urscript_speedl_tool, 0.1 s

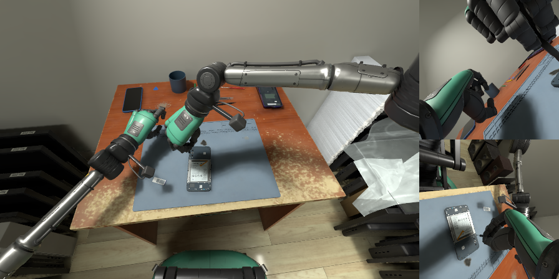R -61 412 288, 2 97 25, -79 17 -59, 0, tips 15 36 125, 21 47 122, 4 52 123, -9 33 67, -19 34 62. L -161 437 408, 24 63 74, -37 76 -53, 11, tips 17 -29 106, 18 -65 108, 7 -44 74, -10 -40 66, -21 -39 60. Base. Head 0 44. Camera 1259, 0 80 60, 100 0 0

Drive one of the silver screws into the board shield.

speedl(in_tool([0.001, 0.002, 0.007, 0.00, 0.00, 0.00]), a=5) # right
rq_move(255) # right
set_thumb([0.000, 0.000, 0.000]) # right
set_index([0.000, 0.000, 0.000]) # right
set_middle([0.000, 0.000, 0.000]) # right
set_ring([0.000, 0.000, 0.000]) # right
set_little([0.000, 0.000, 0.000]) # right
speedl(in_tool([0.000, 0.000, 0.000, 0.00, 0.00, 0.00]), a=5) # left
rq_move(225) # left
set_thumb([0.000, 0.000, 0.000]) # left
set_index([0.000, 0.000, 0.000]) # left
set_middle([0.000, 0.000, 0.000]) # left
set_ring([0.000, 0.000, 0.000]) # left
set_little([0.000, 0.000, 0.000]) # left
set_base([0.000, 0.000, 0.00])
set_head([0.00, 0.00])
